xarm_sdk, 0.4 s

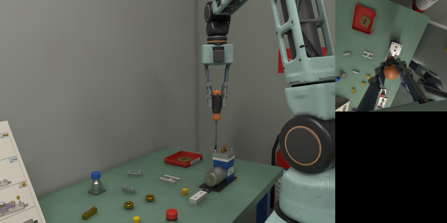R 384 -268 274, 0 0 -100, -82 -57 0, 30. Base. Camera -69 605 402, 59 -79 -16, -80 -60 -2
arm.set_servo_cartesian([384.3, -268.3, 274.4, 180.0, -0.2, -55.1])
arm.set_gripper_position(187)
base.move(0.0, 0.0, 0.0)

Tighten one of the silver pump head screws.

arm.set_servo_cartesian([385.4, -272.0, 274.3, 179.6, 0.0, 0.2])
arm.set_gripper_position(130)
base.move(0.0, -0.1, 0.0)
